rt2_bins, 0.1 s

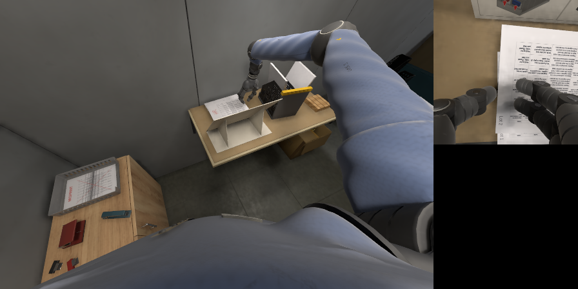R 999 -309 1001, -2 8 -100, -28 96 8, 26, tips 0 -25 176, 15 24 178, -15 23 178. Base. Head -5 56. Camera 130 -13 1729, 55 -5 -83, -9 -100 0

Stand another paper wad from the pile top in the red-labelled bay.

0 127 131 121 128 127 127 212 128 128 128 128 128 128 128 128 128 128 128 128 128 128
